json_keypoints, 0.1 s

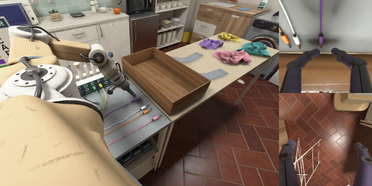R 365 -367 252, 0 0 -100, 0 100 0, 126, tips 0 -74 146, 0 74 147. L 331 536 71, 45 4 -89, -7 100 0, 24, tips 0 21 146, 0 -20 146. Base. Head 55 44. Camera 65 69 589, 41 59 -70, 82 -57 0
{"right": {"points": [365.3, -367.0, 372.1, 365.0, -440.1, 252.2, 365.1, -294.0, 252.0], "thumb": [0.0, -74.4, 146.1], "index": [0.0, 73.6, 146.7]}, "left": {"points": [277.2, 531.2, 178.4, 329.1, 557.7, 71.2, 332.3, 513.4, 71.0], "thumb": [0.0, 20.9, 146.1], "index": [0.0, -20.0, 146.2]}, "base": [0.0, 0.0, 0.000], "head": [0.961, 0.767]}

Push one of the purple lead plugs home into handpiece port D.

{"right": {"points": [365.3, -366.9, 372.1, 365.0, -440.0, 252.2, 365.0, -293.9, 252.0]}, "left": {"points": [282.7, 527.6, 165.9, 337.3, 548.7, 58.9, 336.9, 504.8, 59.1], "index": [0.0, -20.1, 146.1]}, "base": [0.3, 0.0, 0.000], "head": [0.959, 0.767]}
